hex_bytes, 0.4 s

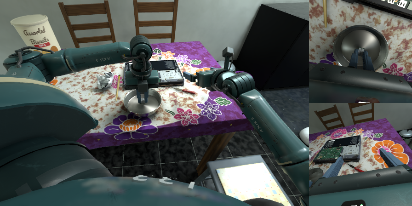R 181 331 496, -23 39 89, 97 -1 25, 110. L -47 401 412, -3 100 1, 99 3 13, 15. Camera 442, 0 72 70, 100 0 0

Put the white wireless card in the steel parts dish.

8008008008008008000008048068AE800800800E80
